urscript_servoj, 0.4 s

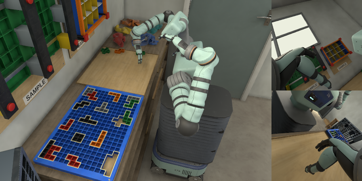R joints 114 86 -99 115 160 -72 -57, 435 -197 77, -1 0 -100, -38 92 0, 62, tips 12 2 104, 18 76 105, 3 77 105. L joints 157 133 -37 130 156 -92 79, 196 264 475, 66 -48 -58, -63 7 -77, 81, tips 13 10 103, 18 -89 104, 3 -90 105. Torso joints 122. Base. Camera 119 1153 954, 19 -74 -65, -97 -26 2
servoj([1.9904, 1.4947, -1.7249, 2.0112, 2.7930, -1.2612, -0.9961]) # right
rq_move(59) # right
set_thumb([0.012, 0.002, 0.104]) # right
set_index([0.018, 0.076, 0.105]) # right
set_middle([0.003, 0.077, 0.105]) # right
servoj([2.7419, 2.3278, -0.6512, 2.2751, 2.7199, -1.6122, 1.3832]) # left
rq_move(0) # left
set_thumb([0.013, 0.010, 0.103]) # left
set_index([0.018, -0.089, 0.104]) # left
set_middle([0.003, -0.090, 0.105]) # left
set_torso([0.122])
set_base([0.000, 0.000, 0.0000])

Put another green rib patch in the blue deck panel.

servoj([1.9921, 1.4947, -1.7247, 2.0140, 2.7913, -1.2596, -0.9930]) # right
rq_move(58) # right
set_thumb([0.013, 0.002, 0.104]) # right
servoj([2.7438, 2.3310, -0.6521, 2.2735, 2.7231, -1.6145, 1.3805]) # left
set_base([0.020, -0.106, 0.0021])
